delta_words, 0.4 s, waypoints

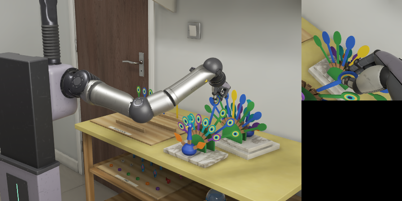R 256 427 1507, -13 95 27, 73 -9 67, 0, tips 13 35 104, 20 43 105, 6 44 104, -9 35 47. Base. Camera 660, 0 27 96, 100 1 0

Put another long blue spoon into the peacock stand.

R left 4 down 13 away 5 cw 3 tipleft 1t505534478i494480489m498483489r500500500 B500500500
